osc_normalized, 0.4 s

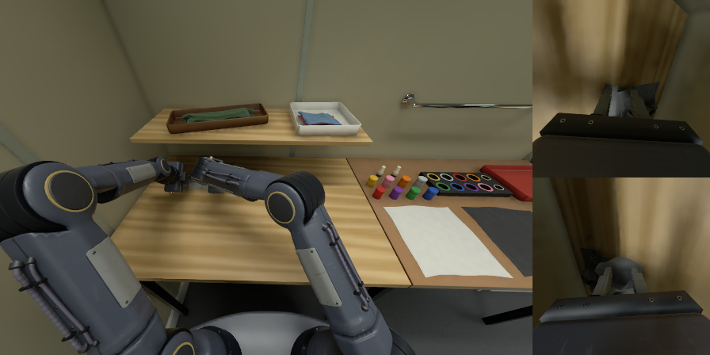R 602 185 27, 61 0 -79, -79 0 -61, 33. L 610 343 27, 62 0 -79, 79 0 62, 33. Base. Head 0 42. Camera 56 2 550, 74 0 -67, 0 -100 0

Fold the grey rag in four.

[-0.278, -0.137, -0.018, -0.013, 0.224, 0.129, 0.38, -0.272, -0.047, -0.011, -0.001, 0.225, 0.042, 0.38, 0.000, 0.000, 0.000, 0.000, 0.000]
